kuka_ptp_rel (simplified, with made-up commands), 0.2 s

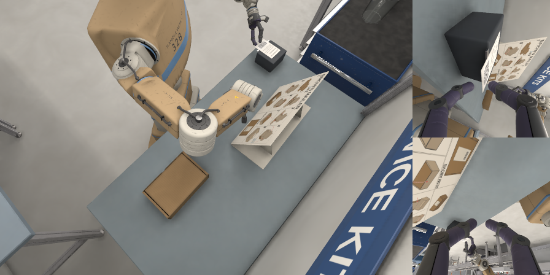R joints 106 42 -115 109 -45 18 -21, 376 -152 207, -3 50 -87, -100 -6 0, 13, tips 0 -15 146, 0 15 147. L joints 50 51 -107 54 26 59 -99, 431 293 76, 31 -90 -31, 31 -21 93, 23, tips 0 20 146, 0 -20 147. Torso joints 627. Base. Camera 314 -658 1049, -7 35 -93, 99 16 -1

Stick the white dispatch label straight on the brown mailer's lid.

R: GRIP(13.6)
L: PTP_REL {A1 0.45, A2 -1.80, A3 0.54, A4 -1.91, A5 -0.83, A6 0.19, A7 0.42}
L: GRIP(15.3)
L: SET_thumb({thumb_x 0.0, thumb_y -2.1, thumb_z 0.0})
L: SET_index({index_x 0.0, index_y 3.0, index_z -0.5})
